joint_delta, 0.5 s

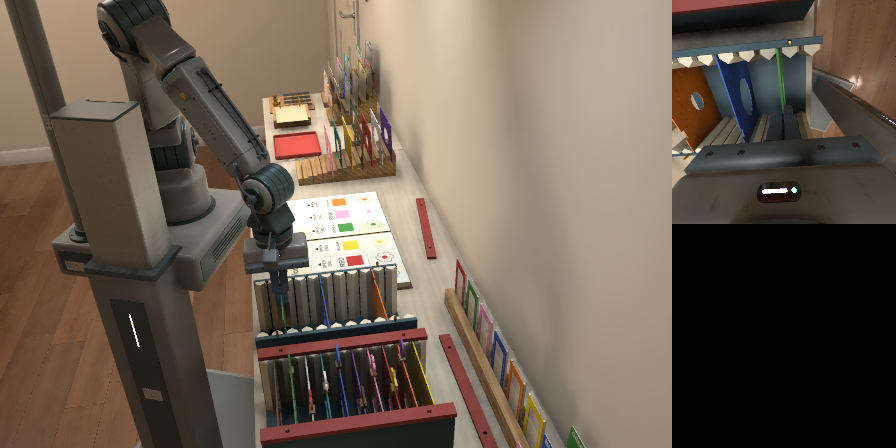R joints -25 -30 -147 117 -25 40 51, -216 -347 147, 0 0 -100, -38 92 0, 1. Torso joints 575. Base. Camera -1055 -713 847, 82 25 -52, 26 -96 -5

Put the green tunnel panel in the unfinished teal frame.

R500502500500502501498499 T479
